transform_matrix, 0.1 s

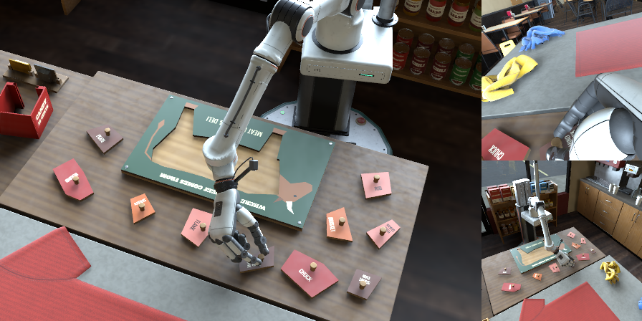R 879 -157 35, 29 69 -66, 91 -41 -2, 5, tips 21 46 177, 22 82 179, 9 61 105, -14 57 94, -30 56 85. Base. Camera 1728 -87 1487, -62 -9 -78, -15 99 1
matrix: 0.280 0.914 0.294 0.879 0.601 -0.406 0.689 -0.157 0.749 -0.016 -0.663 0.035; gripper: 0.005; thumb: 0.021 0.046 0.177; index: 0.022 0.082 0.179; middle: 0.009 0.061 0.105; ring: -0.014 0.057 0.094; little: -0.030 0.056 0.085
base: 0.000 0.000 0.000

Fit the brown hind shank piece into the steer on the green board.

matrix: 0.280 0.914 0.294 0.880 0.601 -0.405 0.689 -0.157 0.748 -0.016 -0.663 0.036; gripper: 0.000; thumb: 0.021 0.052 0.175; index: 0.023 0.075 0.176; middle: 0.009 0.061 0.103; ring: -0.014 0.057 0.092; little: -0.029 0.056 0.083
